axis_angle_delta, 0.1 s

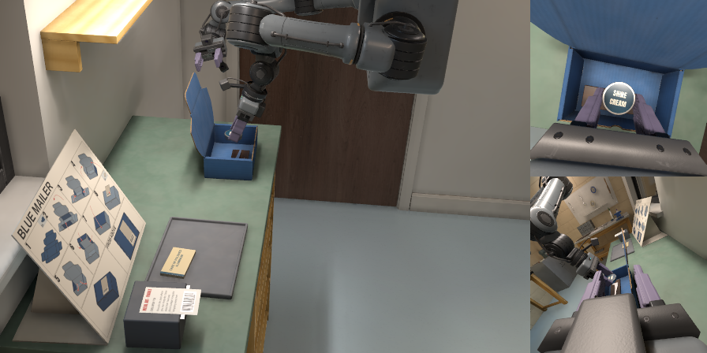R 550 -213 228, -6 99 -9, 96 4 -27, 50. L 439 -23 100, 38 2 -93, 4 -100 0, 50. Base. Camera 223 1694 993, 6 -86 -51, -100 -9 3

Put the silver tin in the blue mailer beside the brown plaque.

right position: 0.0 0.0 0.0
left position: 1.9 -3.0 -0.5; rotation: -0.81 -0.48 -0.34 0.3; gripper: 4.1
base: 0.0 0.0 0.0
